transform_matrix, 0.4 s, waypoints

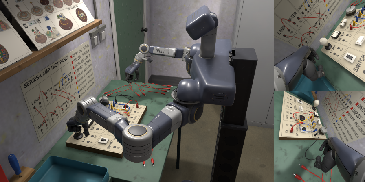R 503 -336 129, 0 0 -100, 64 77 0, 10, tips 18 29 106, 18 64 108, 6 43 74, -10 40 66, -21 39 60. L 552 263 161, 0 0 -100, -90 43 0, 10, tips 18 -29 106, 18 -65 108, 6 -43 74, -10 -41 66, -22 -39 59. Base. Camera 14 1000 874, 28 -82 -50, -95 -30 -5
right matrix: -0.770 0.638 0.003 0.503 0.638 0.770 -0.001 -0.336 -0.003 0.001 -1.000 0.129; gripper: 0.010; thumb: 0.018 0.029 0.106; index: 0.018 0.064 0.108; middle: 0.006 0.043 0.074; ring: -0.010 0.040 0.066; little: -0.021 0.039 0.060
left matrix: -0.426 -0.905 0.000 0.552 -0.905 0.426 0.004 0.263 -0.003 0.001 -1.000 0.161; gripper: 0.010; thumb: 0.018 -0.029 0.106; index: 0.018 -0.065 0.108; middle: 0.006 -0.043 0.074; ring: -0.010 -0.041 0.066; little: -0.022 -0.039 0.059
base: 0.000 0.000 0.000

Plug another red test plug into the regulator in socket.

right matrix: -0.675 0.738 -0.001 0.452 0.738 0.675 -0.002 -0.417 -0.001 -0.002 -1.000 0.031; thumb: 0.017 0.029 0.105; index: 0.017 0.064 0.108; middle: 0.006 0.043 0.073
left matrix: -0.426 -0.905 0.000 0.553 -0.905 0.426 0.003 0.263 -0.003 0.002 -1.000 0.160; thumb: 0.018 -0.029 0.107; index: 0.017 -0.064 0.108; middle: 0.006 -0.044 0.074; ring: -0.010 -0.040 0.065
